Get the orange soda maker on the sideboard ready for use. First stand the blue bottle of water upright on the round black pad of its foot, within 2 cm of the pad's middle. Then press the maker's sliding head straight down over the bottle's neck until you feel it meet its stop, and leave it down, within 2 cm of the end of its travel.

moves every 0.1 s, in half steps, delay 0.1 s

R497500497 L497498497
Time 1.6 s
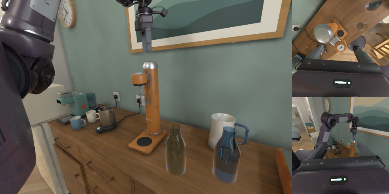C516 R493444282473507596596494527110e509507183 L502491403500600500514500401110e453431341

R496494498 L497494497
R496482498e500484500 L496484498e503486503
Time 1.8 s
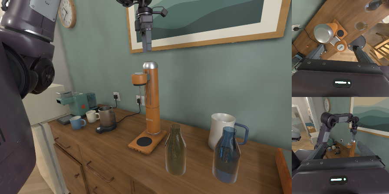C516 R493444282473507596596494527110e509507183 L502491403500600500514500401110e453431341

R496468498e500470500 L497468500e506468501
R496456498e500458500 L496454498e504458505
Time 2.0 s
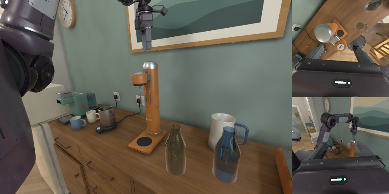C516 R493441283473507596596494527110e509505183 L502488403500600500514500401110e452430342

R496448498e501450502 L497446497e495458512
R497448497e501452502 L497448497e493460511
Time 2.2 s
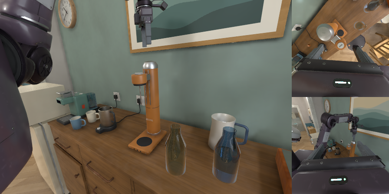C516 R492438283473507596596494527110e509500183 L502484403500600500514500401110e452425342

R497456497e500458500 L497456500e499462506
R497458497e500462500 L497460500e504462505
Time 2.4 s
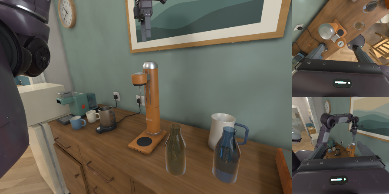C516 R492431283473507596596494527110e510495183 L502477403500600500514500401110e451420343

R497458497e500462500 L497460497e505462503
R499460498e500462500 L497458497e504462502
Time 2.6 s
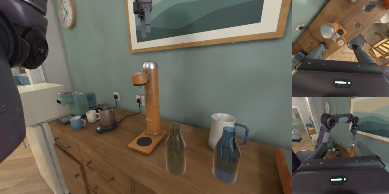C516 R492426282473507596596494527110e510490183 L502473403500600500514500401110e451416343

R496460498e499462498 L497458497e503460503
R496466498e497466497 L497464497e509462498
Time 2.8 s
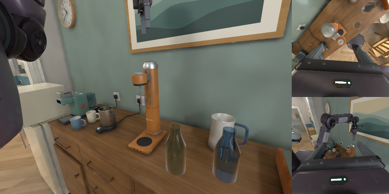C516 R493423283473507596596494527110e510486183 L502470403500600500514500401110e451411343

R496478498e497480497 L496478498e516472494
R497492497 Le512490498
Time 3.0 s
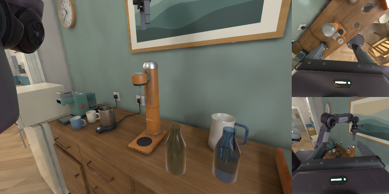C516 R492418283473507596596494527110e509482183 L502465403500600500514500401110e452407342

hold
hold
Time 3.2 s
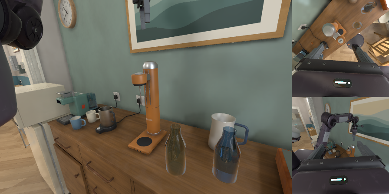C516 R492418282473507596596494527110e509481183 L502465403500600500514500401110e453405341

hold
hold
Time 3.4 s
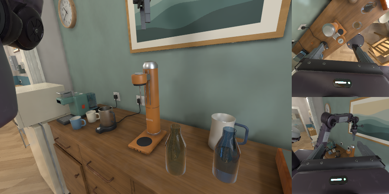C516 R493418282473507596596494527110e509481183 L502465403500600500514500401110e453405341

L495500504502496499500
L499504511503490495500
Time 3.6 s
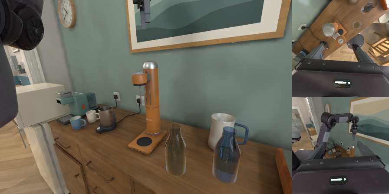C516 R493418283473507596596494527110e509481183 L502465403500600500514500401110e453405341

L501508523507480489500
L502512537511472485500
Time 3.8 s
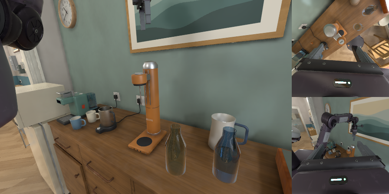C516 R492418283473507596596494527110e509481183 L502466405503600502520501402110e454405341

L502516556520464481500
L502518568525458474500
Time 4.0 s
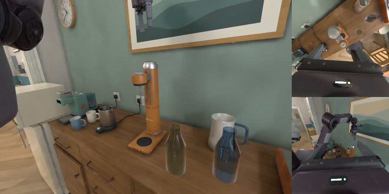C516 R492418283473507596596494527110e509481183 L503467409506600505528503404110e457406338

L499520577530454470500e563534460
L495522582534454469500e572544461
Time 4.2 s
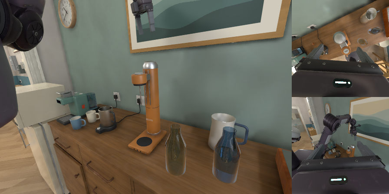C516 R493418283473507596596494527110e509481183 L503469416514598516544508410110e462408334

L492522582538456468500e562542459
L490520581543458467500e549538459
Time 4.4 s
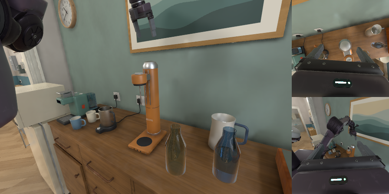C516 R492418282473507596596494527110e509481183 L503472425521593531560513421110e469413330

L484518578546460467500
L479518572548464468500
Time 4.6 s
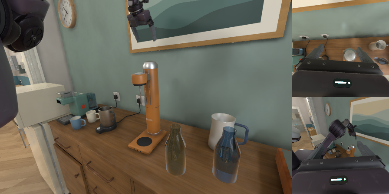C516 R493418283473507596596494527110e509481183 L502475437526581553576516437110e474416326

L474516566551468468500
L472514560553470469500e543554477
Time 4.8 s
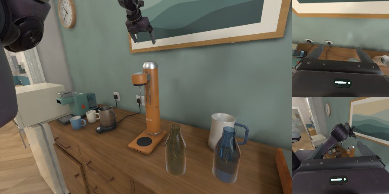C516 R492418282473507596596494527110e509481183 L500477444527567570585517451110e479421322

L468512550555474470500e538554484
L464508538558482473500e545566489
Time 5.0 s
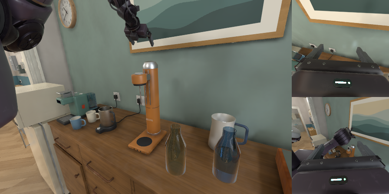C516 R493418282473507596596494527110e509481183 L498478450526553581591516461110e484427320

L461502522559490477500e549576496
L465498505556498480500e544580505
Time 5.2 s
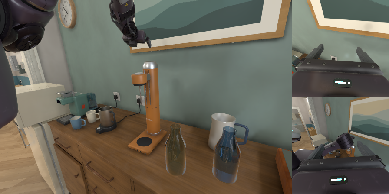C516 R493418282473507596596494527110e509481183 L493479455524527593595513472110e488433319

L470494489550508485500e537576516
L472492476543516493500e530568530
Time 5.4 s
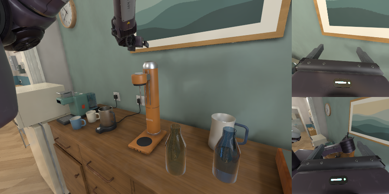C516 R493418282473507596596494527110e509481183 L490479455525506597596512474110e493441319

L481488464537526501500e522556542
L489490455528536508500e517558551
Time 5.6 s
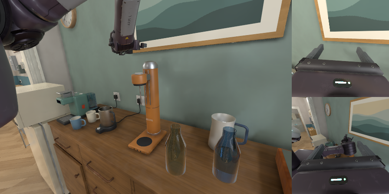C516 R493418282473507596596494527110e509481183 L487478452532491594594515469110e496448322

L499492446517546520500e510542556
L510496437506550532500e496506555
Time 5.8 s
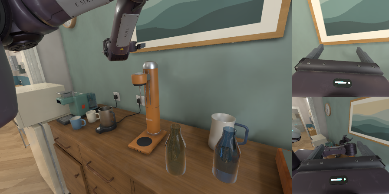C516 R493418282473507596596494527110e509481183 L487476448542485589590521461110e498454327

L523502431496548539500e508542509
L535508429490540542500e520608465
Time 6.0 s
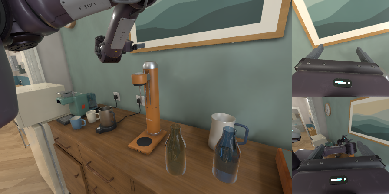C516 R492418283473507596596494527110e509481183 L489476440563492577574534443110e498455333

L543514430487528537500e513660450
L548518436487516531474e495672460
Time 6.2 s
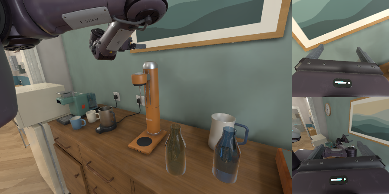C516 R492418283473507596596494527110e509481183 L493477432573507568560542432110e500466329

L551524439488510526500e473666468
L552530441487506519500e453660474
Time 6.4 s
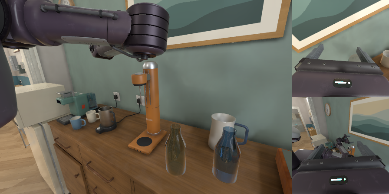C516 R493418282473507596596494527110e509481183 L497479427575516565553545428110e500484325

L553536435487504516500e429660481
L558544426486506514500e410652489
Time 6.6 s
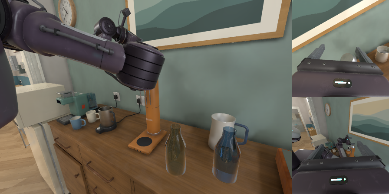C516 R493418282473507596596494527110e509481183 L505484419574528562547545424096e495502322

L563552416483506511500e396636500
L563556414482506510500e385620518
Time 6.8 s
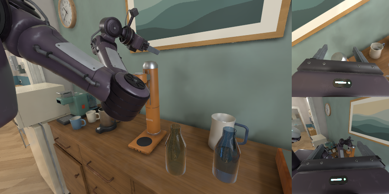C516 R492418282473507596596494527110e509481183 L510488412573534560544544421084e486518320

L564562411482506510500e367606538
L564568408481506508500e371582555
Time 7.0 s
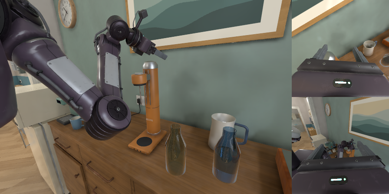C516 R493418282473507596596494527110e509481183 L519496400572543555540539417084e473532322

L561574408480506507500
L559578409478506505500
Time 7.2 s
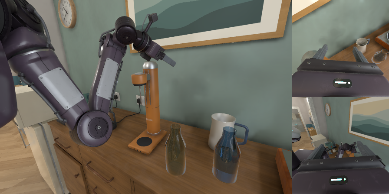C516 R493418282473507596596494527110e509481183 L526504390571549551538535414084e459541327

L559578409478504505500
L557580409477504506500
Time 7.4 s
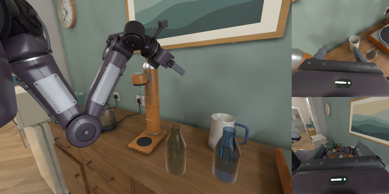C516 R492418282473507596596494527110e509481183 L531510383570553547536530412084e448545335

L555582410477504506500
L555582413478502505500
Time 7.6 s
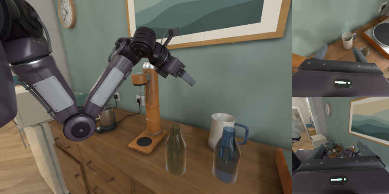C516 R492418282473507596596494527110e509481183 L537520373569559542535524409084e442545344

L553582414480502504500
L550582417478504502500
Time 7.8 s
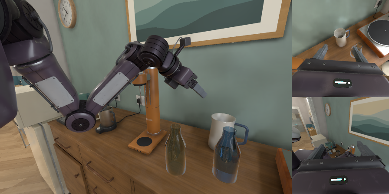C516 R493418282473507596596494527110e509481183 L545532360567565535534516407084e439543353

L545576426479504499500e520458564
L537562438483504498500e524462550
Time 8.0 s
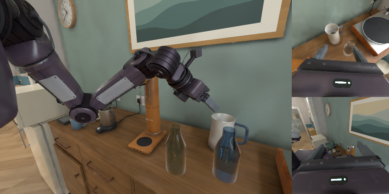C516 R493418282473507596596494527110e509481183 L550541351566569529533509406084e440539361

L528544456486502499500e521472532
L518526472490502498500e516484516
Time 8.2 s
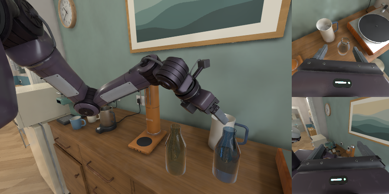C516 R493418282473507596596494527110e509481183 L554548345566570525532504405084e442535367

L511510485
L505502496
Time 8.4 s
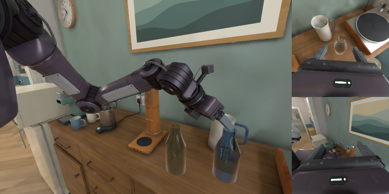C516 R493418282473507596596494527110e509481183 L555551342567571523532501405084e443533369

L501496502499500498500
hold
